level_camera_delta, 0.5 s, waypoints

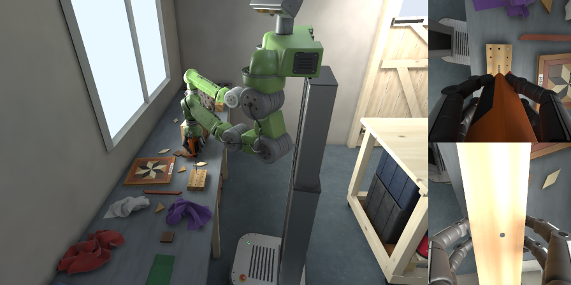R -153 669 1453, 0 100 0, -96 0 27, 76, tips 18 -49 147, 18 43 147, -18 43 147, -18 -48 147. L -133 696 1096, -1 100 -2, -99 -1 11, 16, tips 20 15 144, 18 -17 145, -18 -19 145, -18 18 145. Base. Camera 1729, -2 51 86, 100 5 0

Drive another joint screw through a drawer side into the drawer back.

R501500500500500500482t500543489i500442475m500441474r500565474 L497494501500487490485t499469481i500545467m500547466r500453466 B500500500
